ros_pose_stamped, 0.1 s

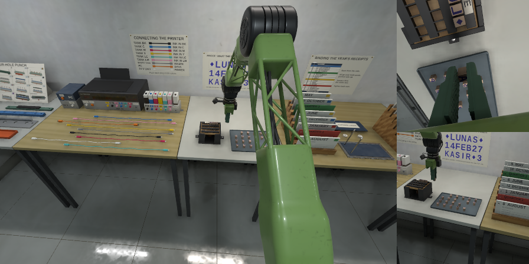R 938 95 118, 0 -1 -100, 100 0 0, 13. Base. Camera 25 201 794, 76 5 -64, 7 -100 0
pose: {position: {x: 0.9383, y: 0.0946, z: 0.1177}, orientation: {x: 0.706, y: 0.708, z: -0.002, w: 0.004}}
gripper: {position: 0.0127}
base: {forward: 0.0000, left: 0.0000, turn_left: 0.000}

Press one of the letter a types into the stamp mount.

pose: {position: {x: 0.9436, y: 0.1469, z: 0.1262}, orientation: {x: 0.706, y: 0.708, z: -0.001, w: 0.003}}
gripper: {position: 0.0000}
